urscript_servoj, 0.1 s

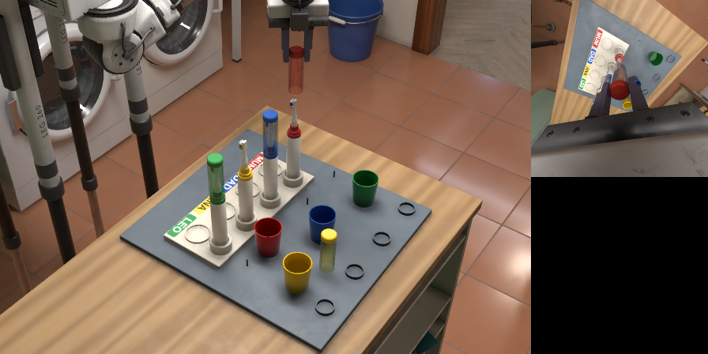R joints -71 112 62 102 61 110 9, 644 104 354, 0 0 -100, 77 64 0, 30. Torso joints 667. Base. Camera 1347 -955 1151, -45 61 -66, 81 59 -1
servoj([-1.2430, 1.9464, 1.0833, 1.7795, 1.0675, 1.9254, 0.1552])
rq_move(186)
set_torso([0.667])
set_base([0.000, 0.000, 0.0000])

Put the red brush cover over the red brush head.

servoj([-1.2506, 1.9289, 1.0925, 1.8077, 1.0801, 1.9091, 0.1526])
rq_move(194)
set_base([0.000, 0.000, 0.0001])
